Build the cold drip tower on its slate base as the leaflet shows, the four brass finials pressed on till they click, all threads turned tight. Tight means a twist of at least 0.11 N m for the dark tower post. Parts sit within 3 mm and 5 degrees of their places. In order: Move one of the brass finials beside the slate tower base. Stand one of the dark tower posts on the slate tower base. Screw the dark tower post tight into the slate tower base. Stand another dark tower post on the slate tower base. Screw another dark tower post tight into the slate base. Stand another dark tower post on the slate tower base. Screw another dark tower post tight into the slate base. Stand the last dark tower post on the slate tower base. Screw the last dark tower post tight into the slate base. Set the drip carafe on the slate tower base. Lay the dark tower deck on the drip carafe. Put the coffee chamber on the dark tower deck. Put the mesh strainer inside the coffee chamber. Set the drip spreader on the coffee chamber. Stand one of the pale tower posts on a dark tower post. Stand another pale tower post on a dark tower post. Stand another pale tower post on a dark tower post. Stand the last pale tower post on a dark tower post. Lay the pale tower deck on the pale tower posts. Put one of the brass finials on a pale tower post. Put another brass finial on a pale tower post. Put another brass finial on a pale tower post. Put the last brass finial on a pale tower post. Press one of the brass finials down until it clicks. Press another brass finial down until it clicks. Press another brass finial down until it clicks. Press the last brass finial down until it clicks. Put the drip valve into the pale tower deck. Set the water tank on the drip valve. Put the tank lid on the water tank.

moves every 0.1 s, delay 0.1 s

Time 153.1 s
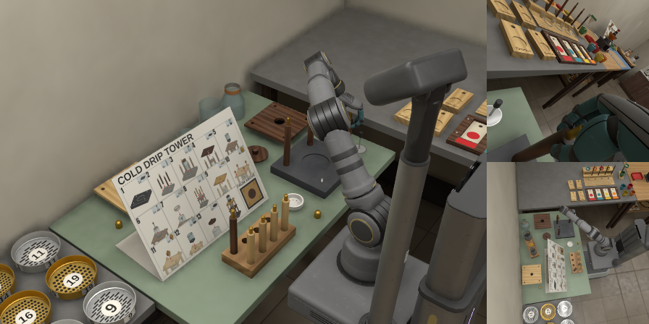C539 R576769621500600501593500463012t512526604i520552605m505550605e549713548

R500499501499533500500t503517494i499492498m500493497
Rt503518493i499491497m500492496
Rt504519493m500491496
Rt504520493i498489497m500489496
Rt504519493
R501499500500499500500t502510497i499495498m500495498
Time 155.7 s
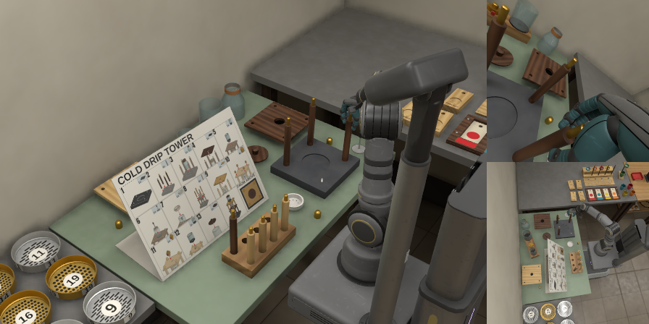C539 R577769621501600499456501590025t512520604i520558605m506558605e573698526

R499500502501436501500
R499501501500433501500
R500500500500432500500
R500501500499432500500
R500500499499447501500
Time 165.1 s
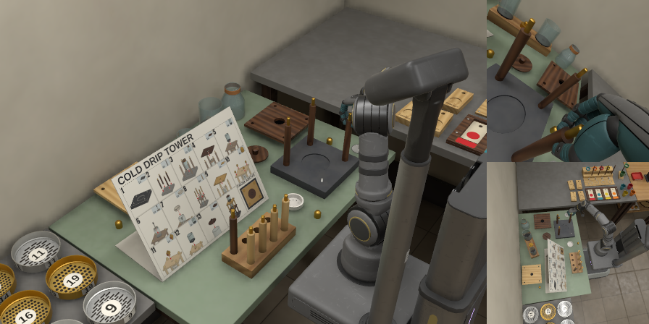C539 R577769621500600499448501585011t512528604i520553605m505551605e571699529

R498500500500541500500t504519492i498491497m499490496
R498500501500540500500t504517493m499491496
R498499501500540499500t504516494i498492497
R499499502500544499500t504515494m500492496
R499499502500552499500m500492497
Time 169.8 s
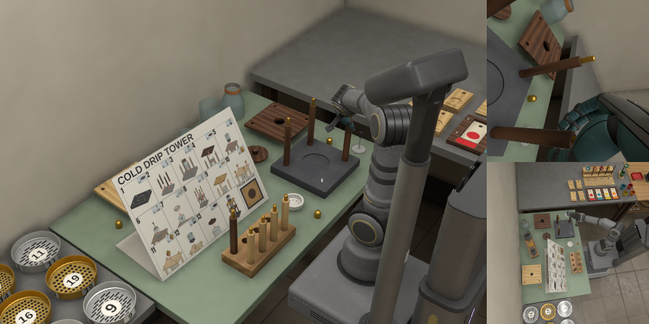C539 R576770621547587517467499594025t513520604i520558606m505558605e579697519

R498501498507487483500
R498501498508487484500
R498502499509487484500
R499502499507489488500
R499501500504493492500
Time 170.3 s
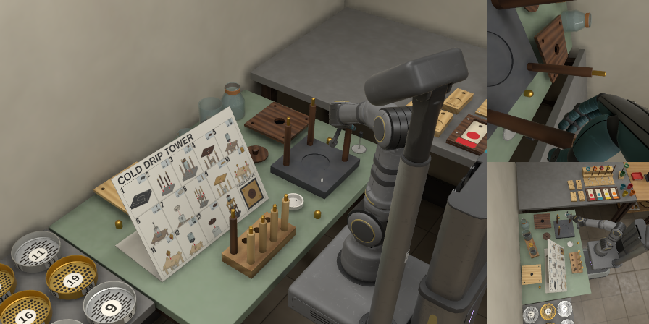C539 R576770621561570537449500586025t513520604i520558606m505558605e581697517

hold
hold
hold
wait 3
R499501501
hold
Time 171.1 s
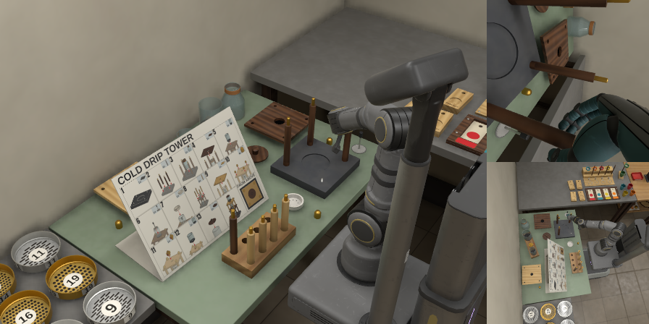C539 R576770621564564543444500583025t513520604i520558606m505558605e581697516

hold
hold
R500499500500501500500t500503500i500496500m500497500
Rt500508500i500493500m500495500
R499499500500502501500t500505500m500494500
Rt500504500i500497499m500494500
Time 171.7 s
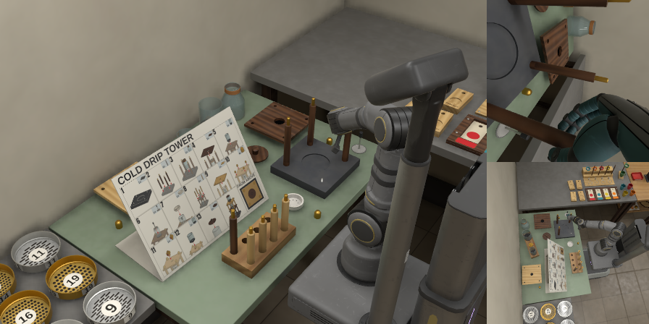C539 R576770621564564543445500583020t513523604i520555606m505556606e581697516

R500500500500502500500t500501500i500496499m500499500
R500500500500502500500t501513496i499491497m500494497
R499500501500509500500t503525490i498485495m499489494
R499500502500516500500t504531485i497481493m499484492
R498500502500522499500
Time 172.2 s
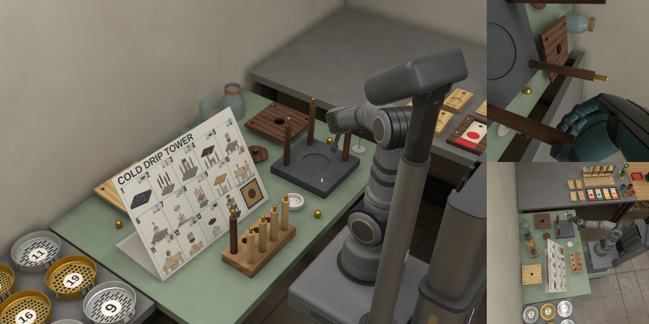C539 R576770621565565540448500586014t513527604i520553606m505553605e580697517

R498500503500523499500t504530485i496481492
R498500503500524500500i496482493
R499500503500524500500
R500499502500524500500t507531484
R500499502500523499500
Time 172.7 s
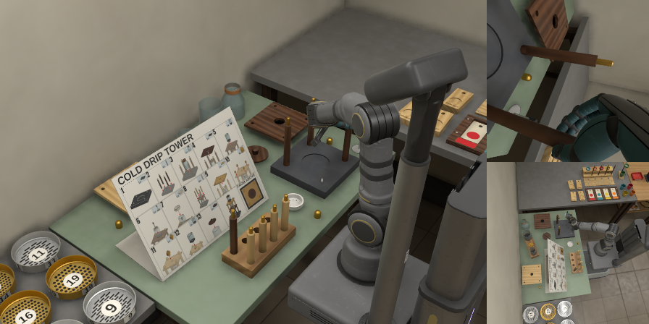C539 R575770621575565515480500598013t510526604i520551605m505552605e569698525

R500499502500523499500
R500499503500524499500
R501499503500524500500
R501499502500523500500t508530485i497485494
R502500501500516500500
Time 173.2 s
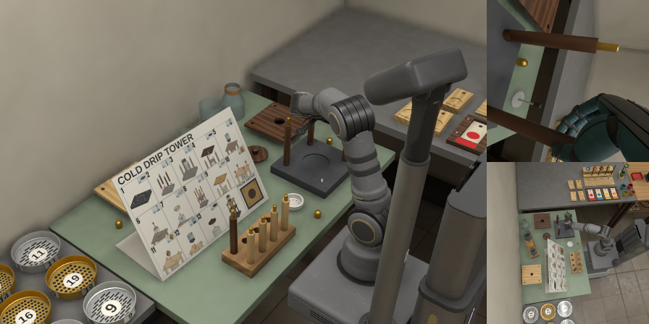C539 R575770622575565489515500599012t511527604i520550605m506553605e558703534

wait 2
Rt505528486i498485494m499483492
hold
Rt503522491i499489496m499487494
R504500499t501508498i499496499m499495499
Rt499500500i499501500m499500500
R504500499500499499500t500499500i499501500m499501500
R504500499500497499500t500499500i499502500m499502500
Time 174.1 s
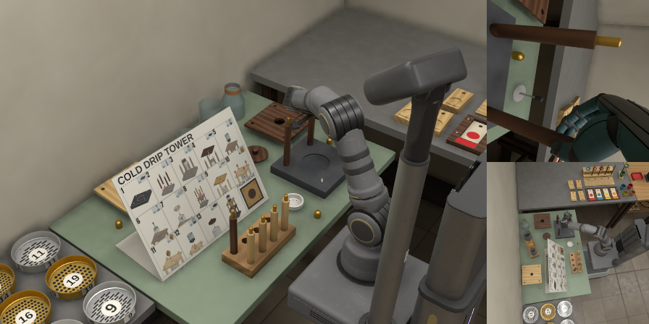C539 R574770622573565478529500596012t513527604i520551605m506554606e554705538

R503500498500490500500t500498500i499502500m500502500
R503499497500483500500t500494500i499505500m500505500
R502499497500478500500t499494500i500506500
R501499497500476500500i501505499m500502499
R500500498500476500500
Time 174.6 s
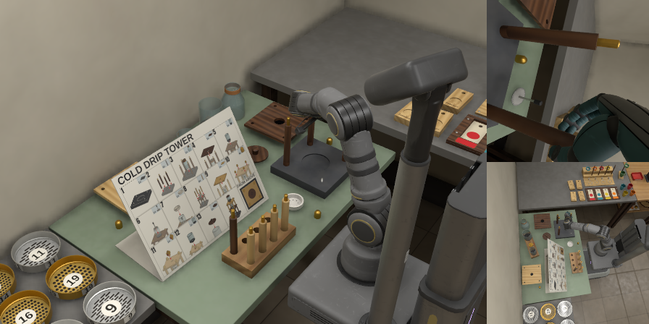C539 R575770621576564491513499599023t513522604i519557606m506559606e559702533

R500500497500476500500i501500500m500499500
R500501497500477500500
R500500497500477500500
R501500498499477500500
R501500498499476500500
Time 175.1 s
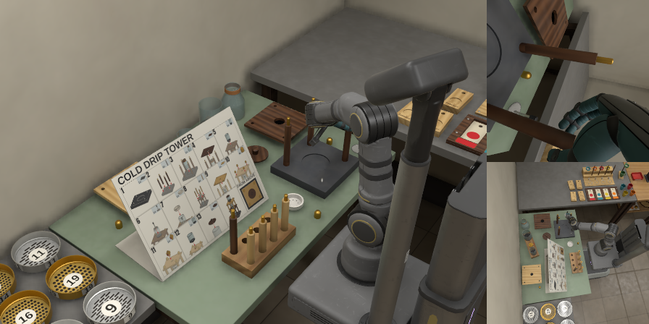C539 R575770621574564519476499597027t513520604i520559605m506559606e570698524

R502500498500476500500
R501500498500478500500
R501500499500485500500
hold
hold
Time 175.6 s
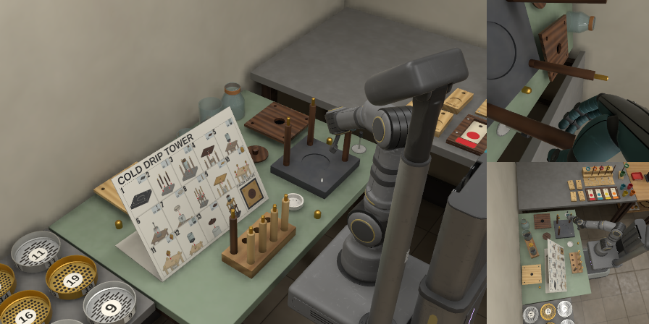C539 R576770621564564542446500584027t513520604i520559605m506559606e581697516

hold
hold
Rt500505501i500495500m500494500
R500499500500501500500t500510501
Rt500510500i500494500m500494500
R500500501500501500500t500506500i500494500m500499500
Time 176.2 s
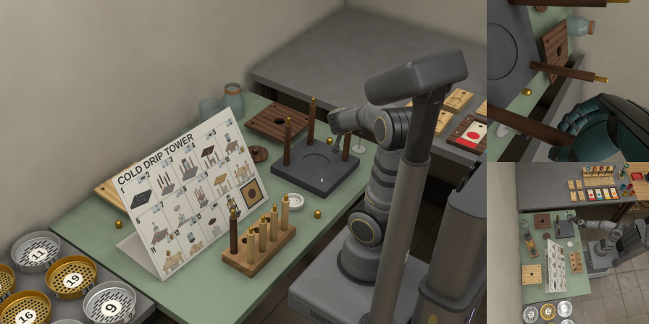C539 R576770621564564543445500583018t513525605i520555606m506555606e581697516

R500500501500501500500t500506498i499496499m499495498
R500500501500503500500t502518493i498490496m499489495
R499500501500509500500t504530485i497485493m499484492
R499500502500516500500t504531484i497483493m499484492
R498500503500522500500t504531484m499483492
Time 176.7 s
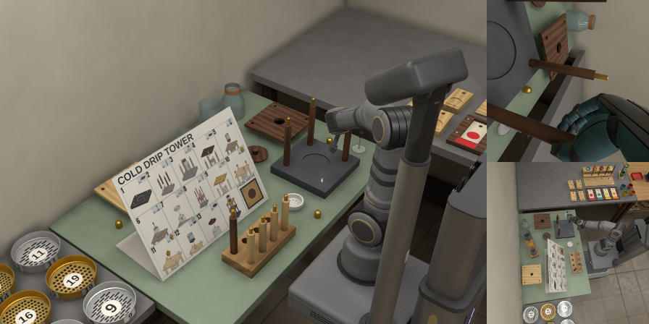C539 R576770621566564538450500587013t513528604i520553605m506553605e580697517

R498499503500524500500
R499499503500524500500
R499499503500524500500m497484493
R499499502500524500500
R498499502500524500500t507533483i498485495m498485493
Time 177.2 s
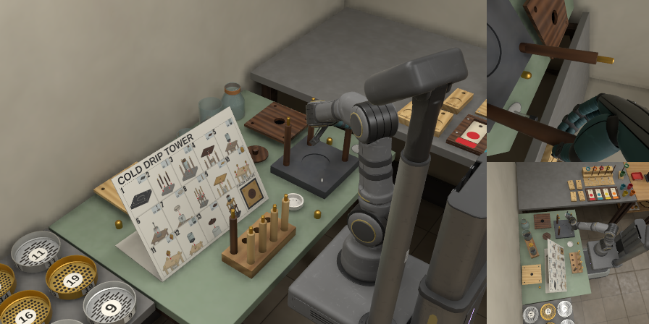C539 R576771621575565513483500599012t510527605i519552604m505552605e569698525

R499499503500524499500
R498499503500524499500e470513521
R496499503500523499500t507531484i498483494m499488494
R495499503500521500500t507529486m498489495
R495499503499515500500
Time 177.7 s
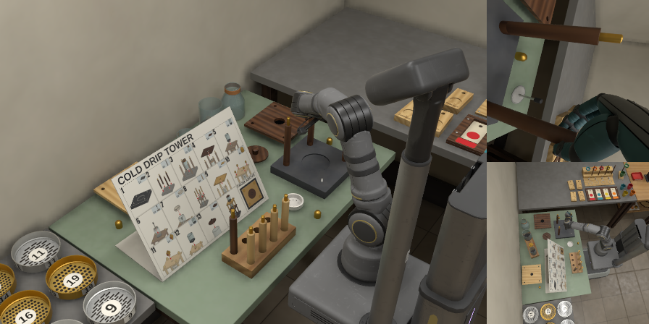C539 R577771621575564485520499598009t511529604i519553605m506549604e558703534

Rt507527487i498484494m499491496
Rt508526487m499492496
Rt507524488i498485494m500494496
Rt507523489m500495497
Rt505517493i499489496m500496498
R493498503t502506498i500496499m500498499
Rt500499500i501500500m499500500
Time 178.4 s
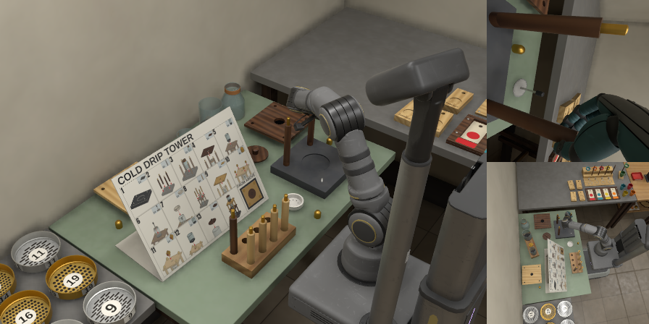C539 R577771621573564477530500595008t511530604i519554605m505548604e554706538

Rt500499500i500501500m500501500
Rt500499500i500501500m500501500
Rt501499500i499502500m500501499
Rt501495500i500505500m500504499
Rt502488500i500510500m500510499
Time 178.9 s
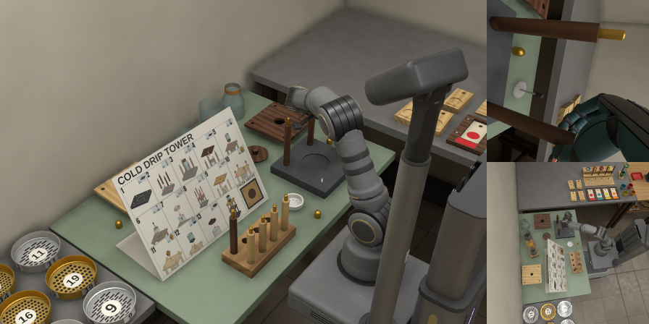C539 R576770621573564477530500595016t510526604i519556606m505552606e554706538

Rt502488500i501507500m500511499
Rt501493500i501503500
Rt501498500i501499499m500503500
Rt500501500
Ri500499500m500499501
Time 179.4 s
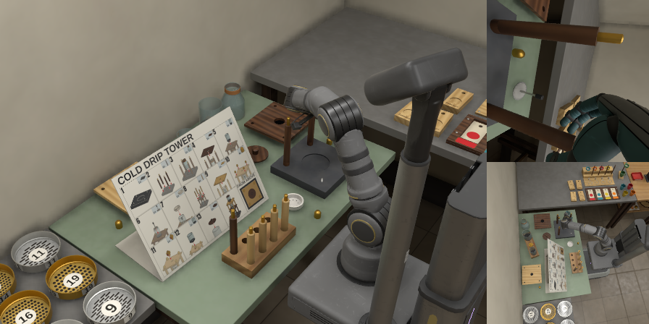C539 R575770622573564477529500596035t513516604i520563605m505564605e554706538

hold
R500498501
R500493501
R500486500
R500474500
R500464500
R498458499501500501500
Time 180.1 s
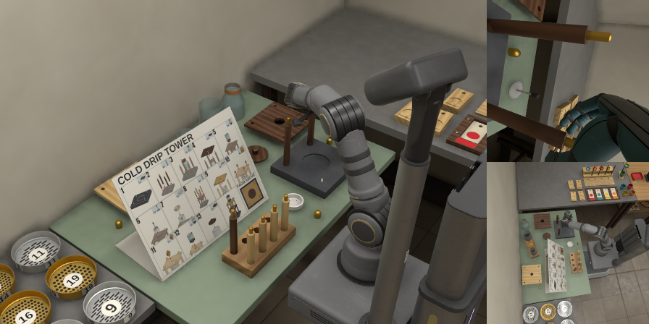C539 R575766622573564478529500596034t513516604i520563606m505563605e555705537

R495460494501499501500
R488470485501497503500
R479482475501495506500
R469492465502493509500
R463497457503492511500
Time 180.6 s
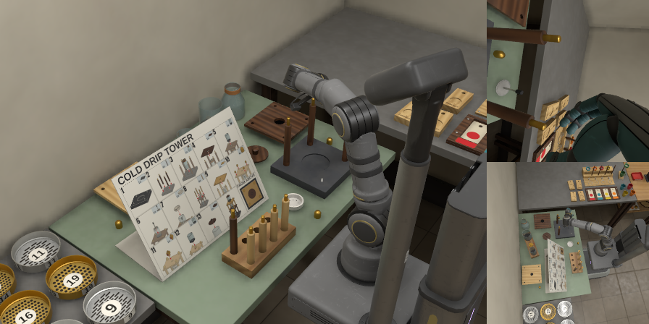C539 R572751617571567481526500597034t512516604i520563606m505563605e562700530

R459498453503491512500
R458499452502491512500
R458499452501491512500
R458499452501491512500
R458499452500490513500
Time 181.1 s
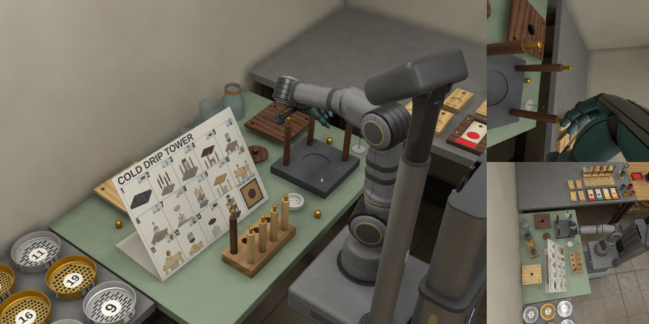C539 R554750598560579493512499599034t512516604i520563606m505563605e576697518

R458499452500491513500
R458500452500491513500
R458500452500491513500
R458500452499490513500
R459500452499490513500
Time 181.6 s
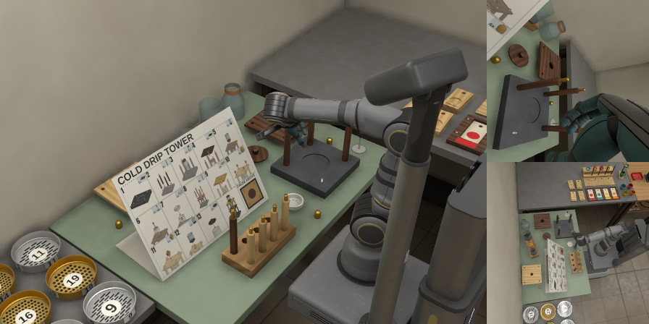C539 R535750576544590503498498600034t512516604i520563606m505563605e586698513

R459500453499490513500
R459500453499491513500
R458502453499491513500
R458503453499491513500
R459505453498490513500
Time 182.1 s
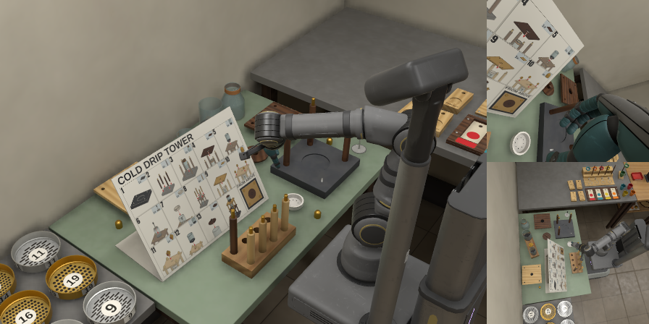C539 R516751555525596507483497599034t512516604i520563606m505563605e588698512

R459505454498490513500
R460507455497490512500
R461509457497491512500
R468513464497492510500
R476517473498494508500
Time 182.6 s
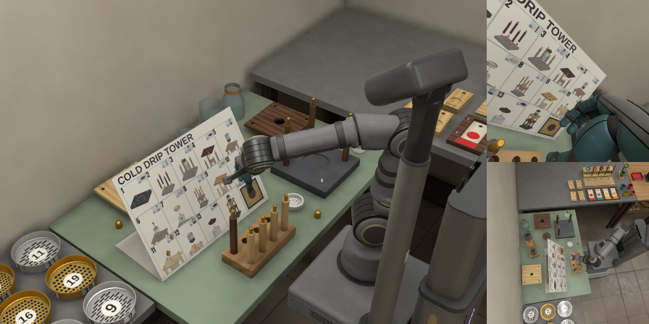C539 R498754534506600507470495595034t512516604i520563606m505563605e583697512

R486519484
R493518493499498502500
R498512499
hold
hold
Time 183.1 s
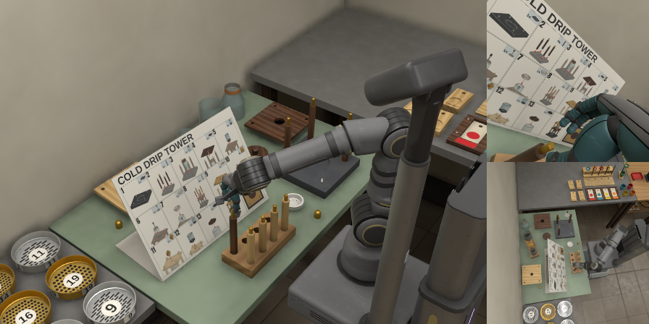C539 R491761526498600505464494593034t512516604i520563606m505563605e579697512

hold
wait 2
R500504501
R500509501
R500517501
R500522501
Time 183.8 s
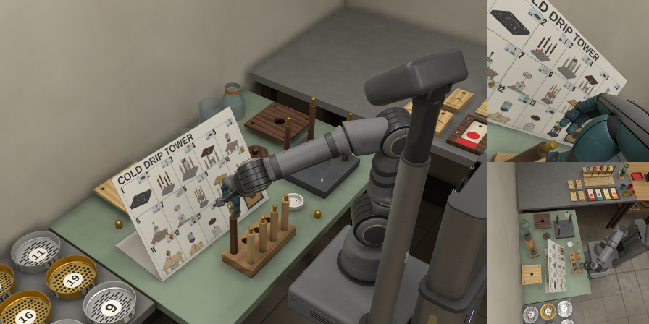C539 R491763526498600505464494593034t512516604i520563606m505563605e579697512

R500526501
R500526501
R500522501
R500516501
R500509501
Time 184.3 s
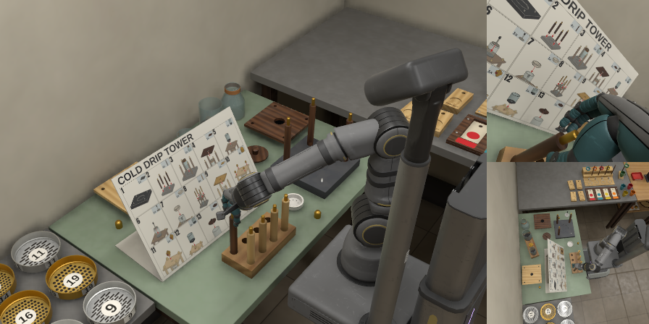C539 R491773526498600505464495593034t512516604i520563606m505563605e575697512

hold
hold
R500499501
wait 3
Rt501510500i498489500m499489500
hold
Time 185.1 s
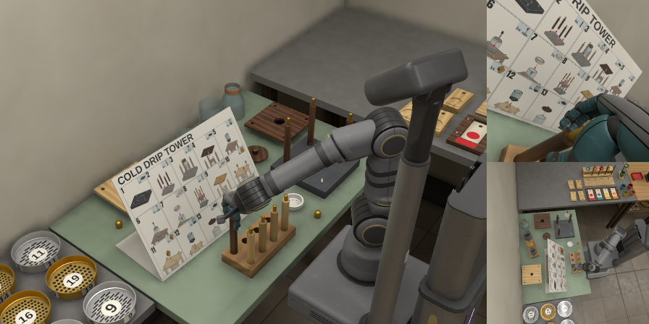C539 R491775526498600505464495593034t513516604i520563606m505563605e574697512

hold
hold
Rt500503500
Rt500505500i499498499
Rt500506499i499497498m499499499
Rt500507499i499496498m499498499
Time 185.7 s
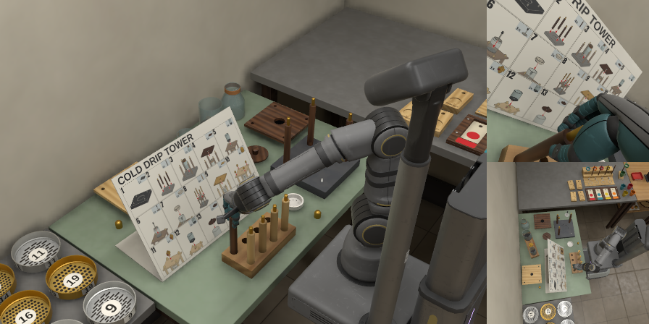C539 R491775526498600505464495593015t513525605i518553606m504553606e574697512

Rt500508498
Ri500495499m499497499
hold
hold
R500494501
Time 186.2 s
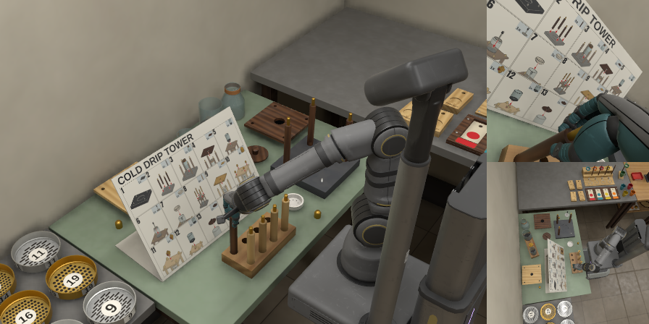C539 R491775526498600505464495593014t513526605i517553605m502552605e574697512

R500486501
R499473503
R499463506500498501500
R496456517500494501500e518501504
R495455529500490500500
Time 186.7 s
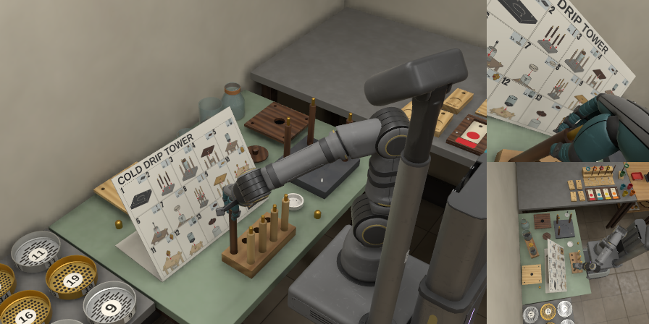C539 R491768527498600505464495593014t513526605i518553605m502552605e577697512

R492455541500486500500
R491456547500484500500
R491456549500483500500
R491457549500483500500
R491456548500483500500
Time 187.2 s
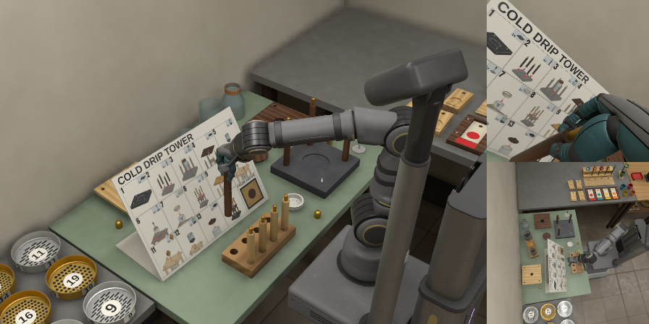C539 R488750541497600504448495585013t513526605i518553605m502552605e583697514

R491457549501483501500
R492457549501482501500
R495459551501482500500
R501461552501481500500
R508466554501481500500
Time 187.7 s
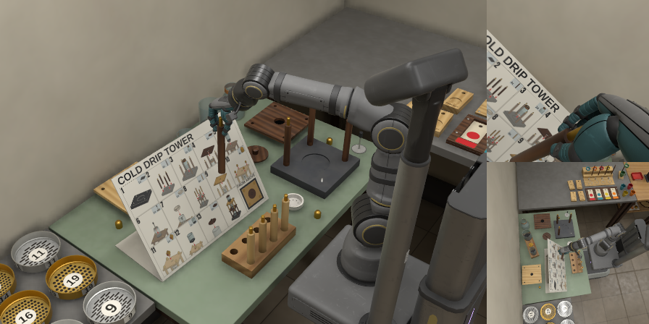C539 R484729564496600503426495567013t513526605i518553605m502552605e578697517

R517473554501481501500
R523480551501481501500
R524488541500484501500
R523494531500488500500
R521499523500491500500
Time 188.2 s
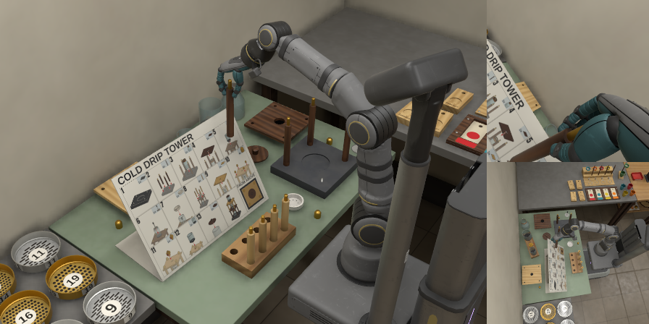C539 R491718587495600502411494544013t513526605i518553605m502552605e567698521

R523501521500491500500
R531506524500489500500
R541511527500485500500
R550519524500482500500
R554525518500481500500
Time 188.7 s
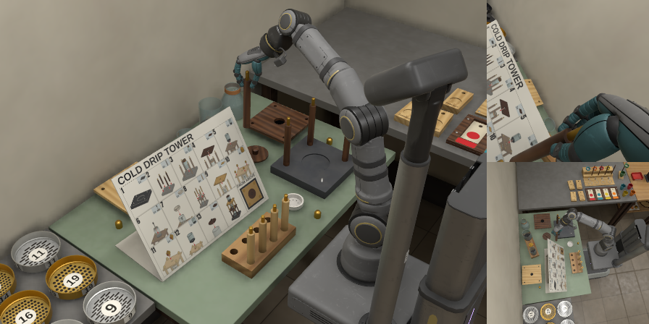C539 R503719597494600501404494529013t513526605i518553605m502552605e564699526

R555531509500481500500
R553535501500482500500
R552538495500482500500
R551539492500483499500
R550540492500483499500
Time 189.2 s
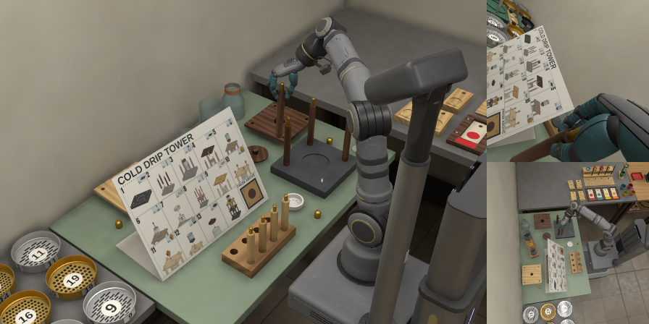C539 R527733601493600500400494501013t513526605i518553605m502552605e568699528

R550540492500483499500
R550540492500483500500
R549539491500483500500
R542540492500485499500
R533539494500488499500e492504514
